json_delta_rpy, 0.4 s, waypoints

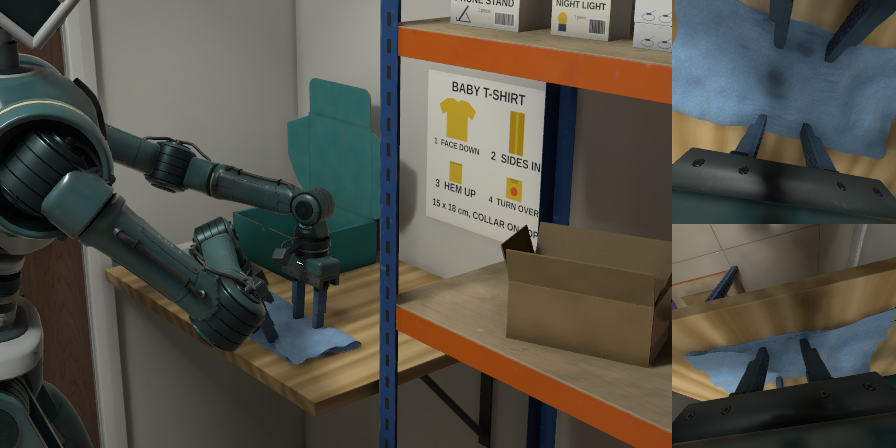R 410 44 17, 39 13 -91, -31 95 0, 44. L 507 75 14, -7 -3 -100, -32 95 0, 47. Base. Camera -34 -1539 754, 33 89 -31, 94 -35 -1

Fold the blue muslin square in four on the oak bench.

{"right": {"position": {"x": 0.6, "y": -0.6, "z": -4.0}, "rotation": {"roll": -0.1, "pitch": 0.3, "yaw": -0.1}, "grip": 0.27}, "left": {"position": {"x": 0.2, "y": 0.0, "z": -3.2}, "rotation": {"roll": -0.1, "pitch": -0.1, "yaw": -0.5}, "grip": 0.33}, "base": {"forward": -0.2, "left": -0.3, "turn_left": 0.0}}
